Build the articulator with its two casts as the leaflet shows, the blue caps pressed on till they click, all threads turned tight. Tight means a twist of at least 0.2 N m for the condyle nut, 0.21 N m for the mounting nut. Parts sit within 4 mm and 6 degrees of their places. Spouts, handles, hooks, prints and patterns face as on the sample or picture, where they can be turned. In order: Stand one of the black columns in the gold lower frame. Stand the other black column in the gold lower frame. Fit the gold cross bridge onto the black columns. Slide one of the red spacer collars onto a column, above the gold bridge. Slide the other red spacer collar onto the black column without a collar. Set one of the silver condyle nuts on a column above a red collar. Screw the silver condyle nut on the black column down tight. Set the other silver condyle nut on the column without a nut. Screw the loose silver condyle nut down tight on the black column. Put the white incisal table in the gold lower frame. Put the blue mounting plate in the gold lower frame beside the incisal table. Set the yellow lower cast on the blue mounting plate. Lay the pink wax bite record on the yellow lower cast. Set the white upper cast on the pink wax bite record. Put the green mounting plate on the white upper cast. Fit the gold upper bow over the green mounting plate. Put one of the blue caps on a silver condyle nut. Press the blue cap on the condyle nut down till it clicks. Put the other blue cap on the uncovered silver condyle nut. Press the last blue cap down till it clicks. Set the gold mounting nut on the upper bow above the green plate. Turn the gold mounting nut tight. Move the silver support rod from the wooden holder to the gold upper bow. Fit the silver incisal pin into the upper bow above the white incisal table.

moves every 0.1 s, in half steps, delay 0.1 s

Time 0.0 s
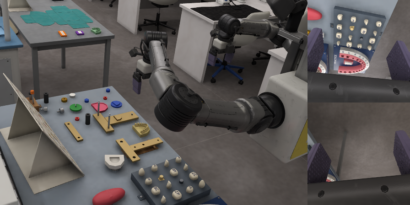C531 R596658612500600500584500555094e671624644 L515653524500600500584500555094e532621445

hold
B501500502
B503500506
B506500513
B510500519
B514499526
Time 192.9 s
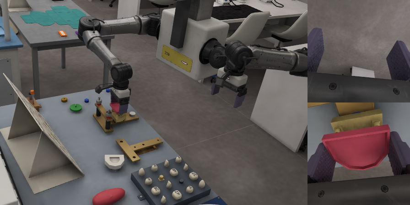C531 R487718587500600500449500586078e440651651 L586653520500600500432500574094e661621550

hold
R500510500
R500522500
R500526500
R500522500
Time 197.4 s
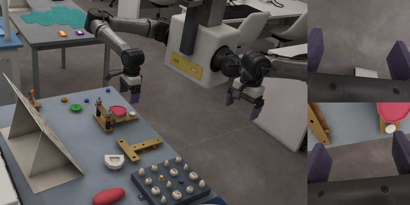C531 R497691570500600499450500586090e451636637 L597653503500600500432500574094e672621533

R497516466504530494500
R499518460504534494500
R499520458502536494500
R497520458502538494500
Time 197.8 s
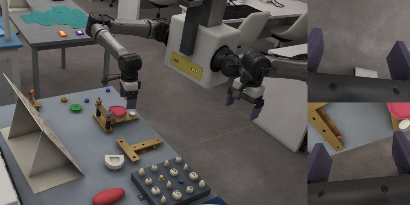C531 R497695563504600501469500595090e453638633 L597653503500600500432500574094e672621533

R495520460500538492500
R497520458500538492504
R497520458500538492500
R497520456500538492500
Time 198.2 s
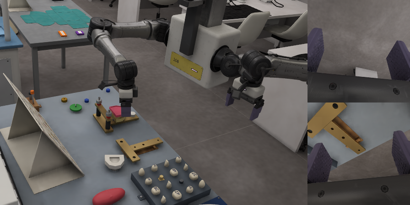C531 R496699554510600500496500600090e455642628 L597653503500600500432500574094e672621533

R497520456500536494500
R497520458498538494500
R497520458498538492500
R495520458498538492500
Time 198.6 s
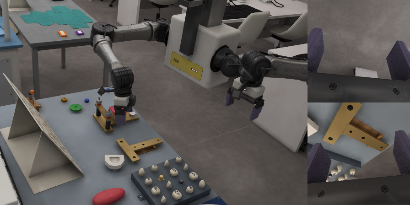C531 R495703545514599496524500597094e459647623 L597653503500600500432500574094e672621533

R497520456496536494500
R497518456496536494500
R497520456496538494500
R495520456496538494500
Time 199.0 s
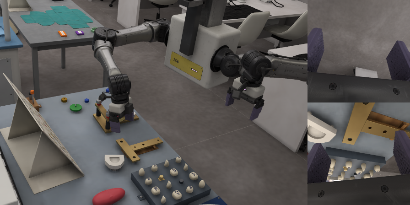C531 R494708535518598489552500586094e463652618 L597653503500600500432500574094e672621533

R497518456494538494500
R495518456494538494500
R495520456494536494500
R495520456494536494500
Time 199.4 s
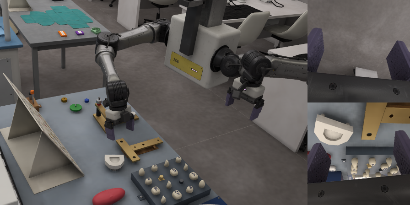C531 R494711527518597482570500571094e466654615 L597653503500600500432500574094e672621533

R495520456494538496500
R495520456494538496500
R495520454492538496500
R493518454492538496500
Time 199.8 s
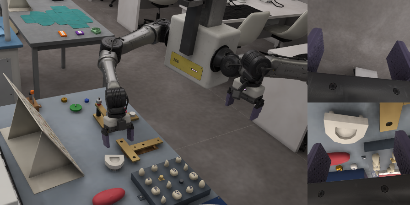C531 R493715518516595473587500550094e471658611 L597653503500600500432500574094e672621533

R495518456492536498500
R495518460494536498500
R495516466494530498500
R495510476496520500500
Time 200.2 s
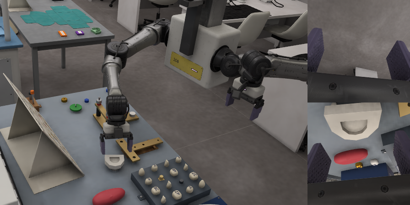C531 R491719509509593466597500526094e478661606 L597653503500600500432500574094e672621533

R498506488498510500500
R498502496498504500500
hold
hold
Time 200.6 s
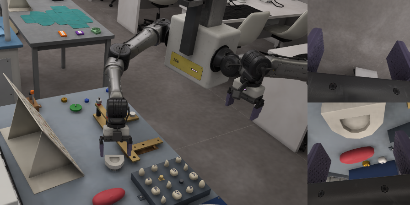C531 R491720507507593463598500519094e481662604 L597653503500600500432500574094e672621533

R500524504500502500500
R500546510500504500500
R500554510500504500500
R498540504500504500500
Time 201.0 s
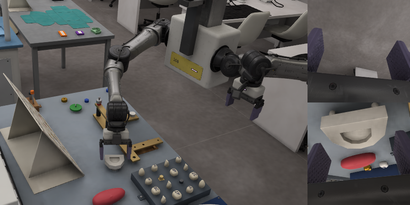C531 R491726508506593463598500517094e481664604 L597653503500600500432500574094e672621533

R498522500
hold
R500500500
R500500500500500500460
R502500500500500500460
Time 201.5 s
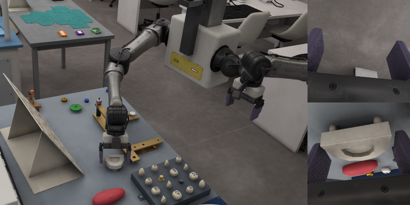C531 R491730508506593463599500516094e482667604 L597653503500600500432500574094e672621533

R502500500500500500460
R500500500500500500460
R500500500500500500460
R500500500500500500460
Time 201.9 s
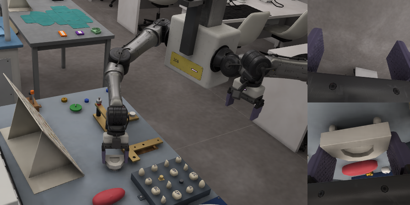C531 R491730508506593463599500516076e482667604 L597653503500600500432500574094e672621533

R500500500500500500490
R500500500500500500490
R500500500500500500490
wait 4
R500484502500496500500
R500466506500490500500e484474504
R498454518500480500500e468466513
R497454532500470500500
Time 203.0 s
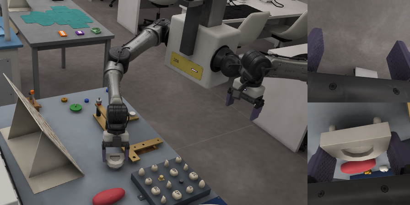C531 R491726509507593463598500520076e478663606 L597653503500600500432500574094e672621533

R499458546500462500500
R499462552500460500500
R499464556500460500500
R499466556500460500500
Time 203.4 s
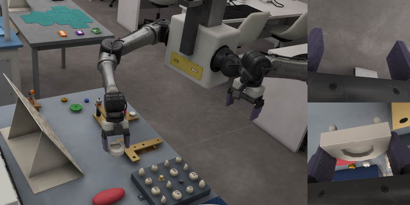C531 R491719517515593466591501542076e470659612 L597653503500600500432500574094e672621533

R499470558502460500500
R499472558502460500500
R499472560500460498500
R499472560500458498500
